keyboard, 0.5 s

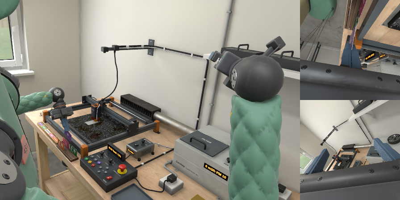R 234 114 618, 13 10 99, 90 40 -16, 110. L -415 639 1148, 40 81 -43, 73 0 68, 0. Base. Camera 790, 3 35 94, 100 -8 0

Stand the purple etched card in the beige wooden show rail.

R> a1 L> a73 r3 w83 i15 j14
